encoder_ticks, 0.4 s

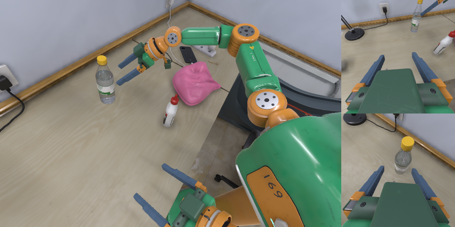R joints 54 109 -71 88 118 -32 -22, 370 -507 170, 69 -9 -71, -15 -99 -1, 80. L joints 91 23 -102 135 -157 56 -98, 332 -109 192, 47 -72 -51, -82 -57 4, 80. Torso joints 738. Camera 398 -28 596, -31 -53 -79, -95 25 20
2659,3287,1243,3051,3395,1680,1795,80,3079,2315,885,3590,264,2687,935,80,738

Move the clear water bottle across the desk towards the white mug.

2703,3260,1179,3005,3461,1727,1711,80,2947,2353,939,3581,187,2652,812,80,738
